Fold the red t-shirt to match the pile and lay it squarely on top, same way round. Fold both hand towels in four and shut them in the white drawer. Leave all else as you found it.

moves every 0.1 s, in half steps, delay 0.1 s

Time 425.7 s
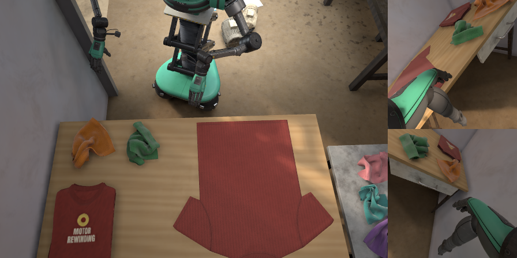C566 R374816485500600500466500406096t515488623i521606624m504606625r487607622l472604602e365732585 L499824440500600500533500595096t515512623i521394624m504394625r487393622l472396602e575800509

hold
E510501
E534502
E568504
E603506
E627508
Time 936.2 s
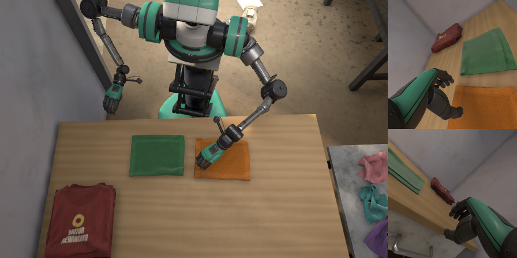C566 R390835425473574438494435424031t515525624i521570625m504572625r487572622l472574609e374754521 L517816350495600496587506548066t515494624i521413625m504413625r487412622l472410609e595784424

R496548530484500510500t500498500m500499500r500499500l500499500 L547506518502534498500t500502500i500498500m500498500r500498500l500498499
R501552514488500509500 L542508515502534498500t500502500i500498500l500497499
R505556505491500506500m500501500 L542510515502534498500m500498500r500499500l500497499
R511558502493500504500m500499500 L542512515501534496500t500502500i500498500m500498500r500498500l500496499
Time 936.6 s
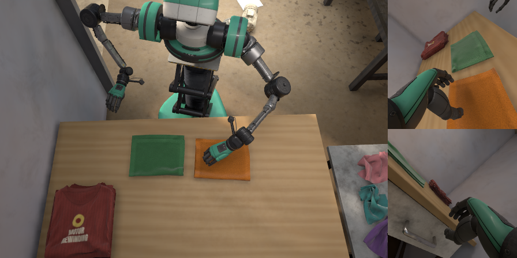C566 R390845429469566431499428431032t515523624i521570625m504571625r487571622l472573609e372762512 L526818353496600498596505526070t515496624i521410625m504411625r487410622l472409609e598783426

R515558501495500503500 L540512514501534496500t500502500
R519560502495500503500 L533514511501534496500t500503500i500497500m500497500r500497500l500497499
R523558501495500503500 L526514508501534496500i500498500m500498500r500498500l500498499
R523550501495500503500 L518512506501528496500t500502500i500498500m500498500r500498500l500497499
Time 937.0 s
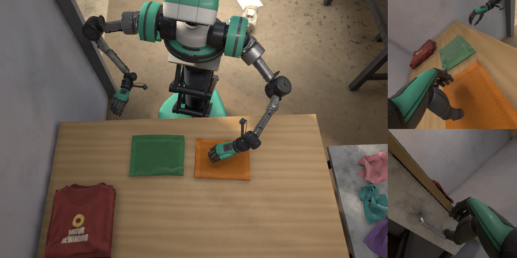C566 R395858429468561428501424435032t515523624i521570625m504570625r487571622l472573609e373773502 L534821356499600499600501500076t515499624i521408625m504408625r487407622l473407608e598783426

R519538502 L511508504501520496500
R511520502 L504504501502512498500
L500502502
hold
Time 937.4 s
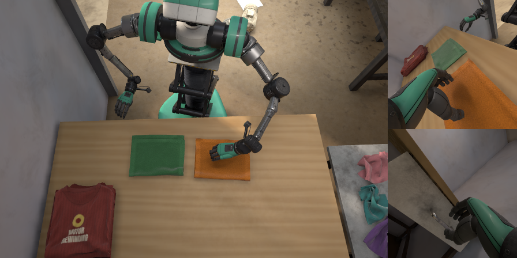C566 R397862429468561427501423436032t515523624i521570625m504570625r487571622l472573609e374778498 L534822356500600500600500493077t515499624i521407625m504407625r487406622l472405607e596783424

hold
hold
R500500498
R496502493
R494502491
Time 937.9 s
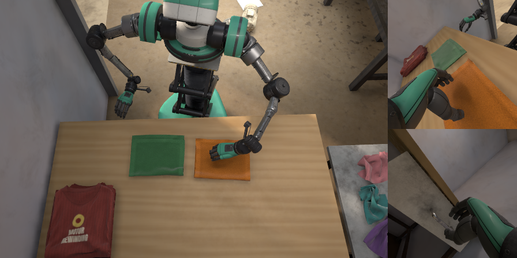C566 R396862428468561427501423436032t515523624i521570625m504570625r487571622l472573609e374778498 L534822356500600500600500493077t515499624i521407625m504407625r487406622l472405607e596783424

R492502490500500502500
R494504491
R495504489
R495504489
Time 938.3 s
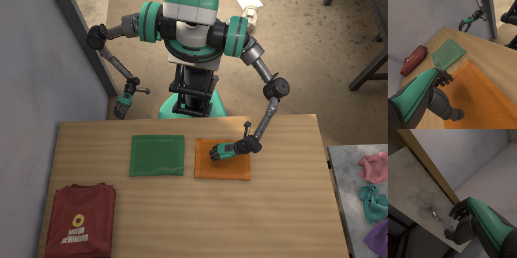C566 R395863426467561427502424435032t515523624i521570625m504570625r487571622l472573609e374779497 L534822356500600500600500493077t515499624i521407625m504407625r487406622l472405607e596783424

R493504489e501502487
R494504491
R496504491
R496506491
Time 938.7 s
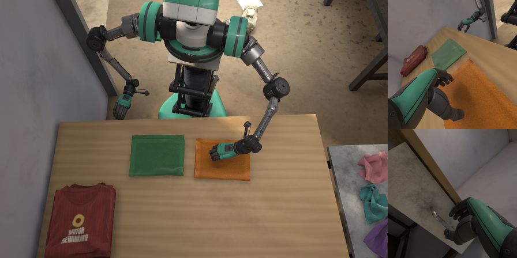C566 R394864424467561427502424436032t515523624i521570625m504570625r487571622l472573609e374779495 L534822356500600500600500493077t515499624i521407625m504407625r487406622l472405607e596783424

R496506491
R496506491
R496506491
R496506491
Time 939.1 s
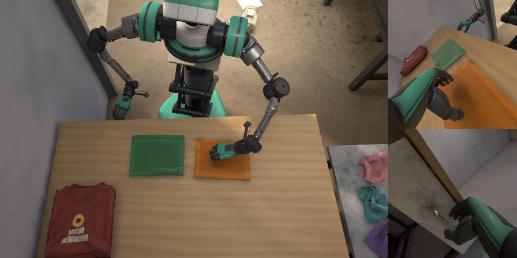C566 R393865422467561427502424436032t515523624i521570625m504570625r487571622l472573609e375780494 L534822356500600500600500493077t515499624i521407625m504407625r487406622l472405607e596783424

R498506490
R498508490
R498508492
R496508493
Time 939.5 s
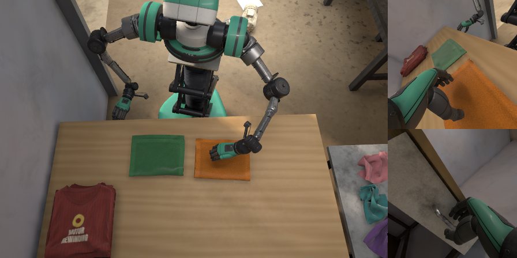C566 R392867421467561427502424436032t515523624i521570625m504570625r487571622l472573609e376781493 L534822356500600500600500493077t515499624i521407625m504407625r487406622l472405607e596783424

R498508492
R498506492
hold
hold
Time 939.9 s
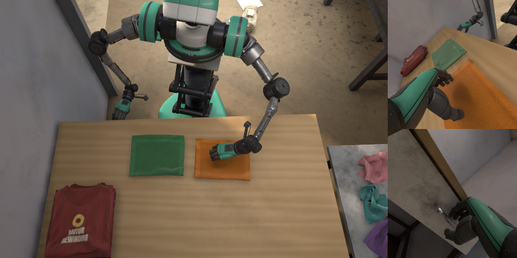C566 R392868419467561427502424435032t515523624i521570625m504570625r487571622l472573609e376782492 L534822356500600500600500493077t515499624i521407625m504407625r487406622l472405607e596783424

hold
Rt500504500i500495500m500496500r500494500l501495500
hold
Rt500504500i500495500m500496500r500494500l500495500
Rt500503500i500495500m500496500r500494500l500495500
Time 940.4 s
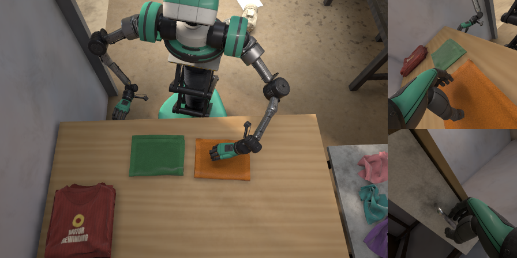C566 R392868419467561427502424435024t515527624i521565625m504566625r487565622l473568609e376782492 L534822356500600500600500493077t515499624i521407625m504407625r487406622l472405607e596783424

Rt500503500i500495500m500496500r500494500l500495500
Rt500503500i500495500m500496500r500494500l500494500
Rt500504500i500495500m500496500r500494500l500494500
Rt500504500i500495500m500496500r500494500l500494500
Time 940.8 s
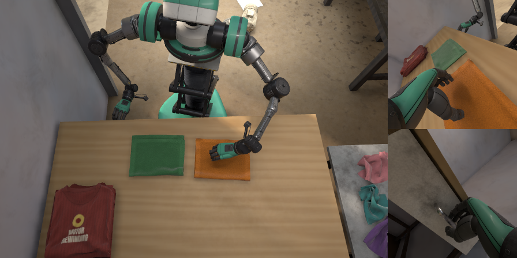C566 R392868419467561427502424435014t515531624i521559626m504561625r487557622l472561609e376782492 L534822356500600500600500493077t515499624i521407625m504407625r487406622l472405607e596783424

Rt500504500i500495500m500496500r500494500l500494500
Rt500504500i500494500m500496500r500499499l500494500
Rt500499500i500495500m500496500
Rm500496500
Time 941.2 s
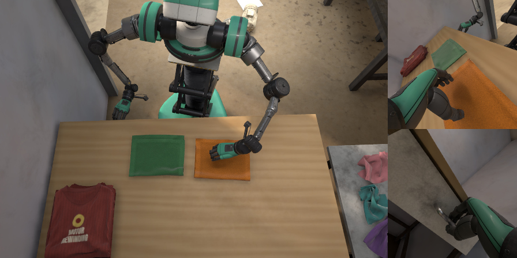C566 R392868419467561427502424435006t515533624i521553626m504556625r487556622l472554610e376782492 L535822356500600500600500493077t515499624i521407625m504407625r487406622l472405607e596783424

Rt500506499i500496499m500499500r500499499l500497500
Rt501519494i499490496m500497498r501498499
Rt503529488i498485492m500494496r501497499
Rt502523491i498487494
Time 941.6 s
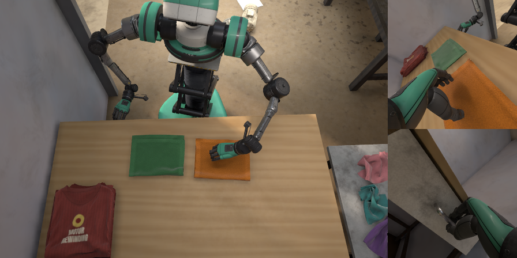C566 R392868419467561427502424435001t515537624i520550625m504555625r488555621l472551610e376782491 L534822356500600500600500493077t515499624i521407625m504407625r487406622l472405607e596783424

Rt502523491i500487494
R499496504498502500500t503525489i502486494m501494497r500495498
Rt504528487i501484493m501493497
hold
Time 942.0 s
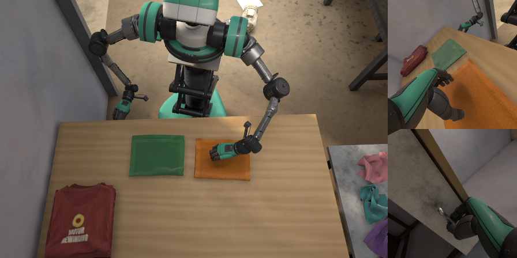C566 R392868419467560427502423436000t515537624i519550625m504555624r487556621l472551610e376783491 L534822356500600500600500493077t515499624i521407625m504407625r487406622l472405607e596783424

hold
R500496508t504529486r501496499
R499496515
R499496525
R498496537502500500500
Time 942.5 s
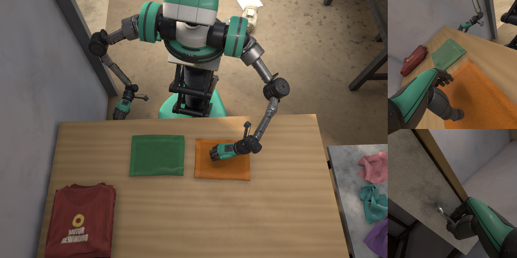C566 R392868420467560427502423436000t516537623i519550625m504555625r487556622l472551610e376783492 L534822356500600500600500493077t515499624i521407625m504407625r487406622l472405607e596783424

R500496545506500499500
R499496549508500498500 L500498502
R498496548508500500500
R500496547508500500500
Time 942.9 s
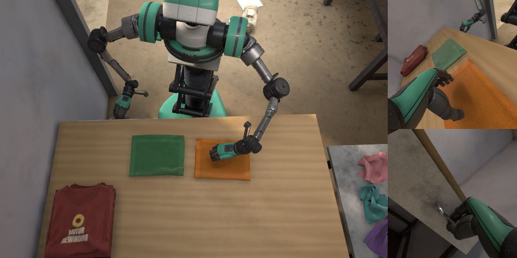C566 R392868429467563430503427432000t516537623i519550625m504555625r487556622l472551610e375780496 L534822356500600500600500493077t515499624i521407625m504407625r487406622l472405607e596783424

R500496545
R500496547506500499500
R500496547506500499500
R500496547508502498500
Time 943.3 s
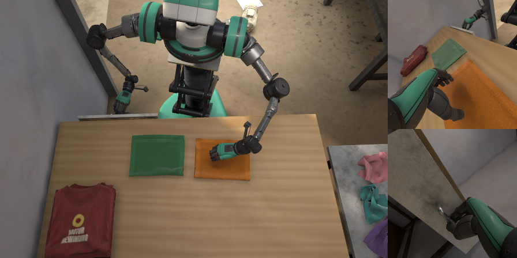C566 R391868436467566432503429430000t516537623i519550625m504555625r487556622l472551610e374778500 L534822356500600500600500493077t515499624i521407625m504407625r487406622l472405607e596783424

R500498547506502499500
R500498547506500499500
R500498547506500499500
R500496547508500498500
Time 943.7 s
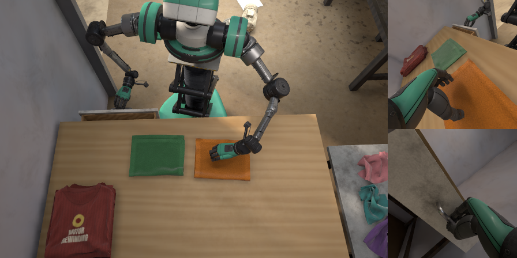C566 R391868444467568435502432427000t516538623i519550625m504555625r487556622l472551610e373776503 L534822356500600500600500493077t515499624i521407625m504407625r487406622l472405607e596783424

R502496547508500498500
R503498549508500500500
R502498547508500500500
R503496549508500498500
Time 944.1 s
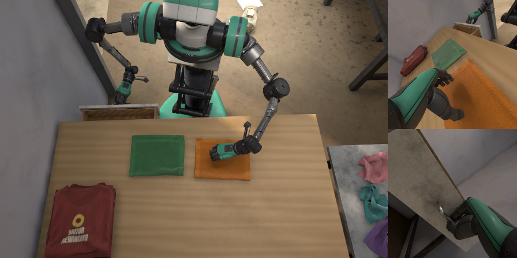C566 R391868452466571438503435424000t516538623i519550625m504555625r487556622l472551610e373773506 L534822356500600500600500493077t515499624i521407625m504407625r487406622l472405607e596783424

R502496547508500498500
R502496547508500498500
R502496547508502498500
R503498549508502498500
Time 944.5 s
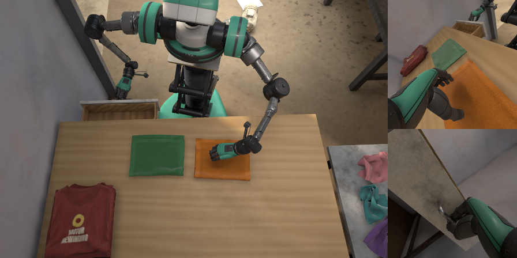C566 R391868459466574442503439421000t516538623i519550625m504555625r487556622l472551610e373770509 L534822356500600500600500493077t515499624i521407625m504407625r487406622l472405607e596783424

R503498549506500499500
R502496547506500499500
R504496546508500498500
R504496546508500498500
